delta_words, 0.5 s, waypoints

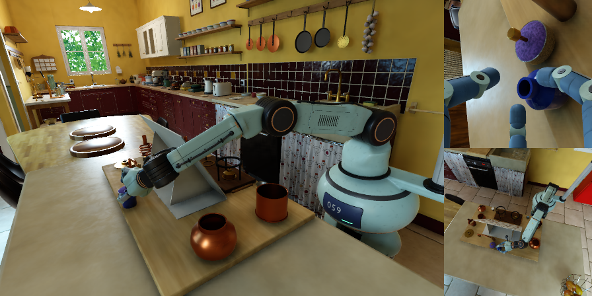R -336 388 706, -66 50 56, 39 86 -32, 42, tips 0 -29 147, 25 15 147, -25 14 146. Base. Camera 477, -1 34 94, 100 4 0

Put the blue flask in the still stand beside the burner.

R left 6 down 7 away 5 tipaway 0 close 6t500505500i496497500m505497500 B500500500
